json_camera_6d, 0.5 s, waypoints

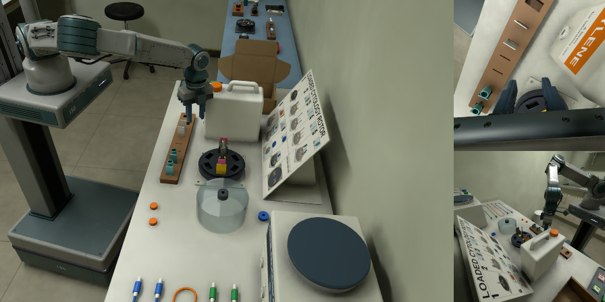R -110 -120 1245, -6 76 64, 85 -30 43, 37. Base. Camera 857, 6 -76 -65
{"arm": {"position": [-0.110, -0.120, 1.245], "rotation": [-0.520, -0.573, 0.633, 0.852, -0.296, 0.433], "gripper": 0.037}, "base": [0.000, 0.000, 0.000]}

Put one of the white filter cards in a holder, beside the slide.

{"arm": {"position": [-0.168, -0.119, 1.294], "rotation": [0.068, -0.643, 0.763, 0.996, 0.090, -0.012], "gripper": 0.037}, "base": [0.000, 0.000, 0.000]}
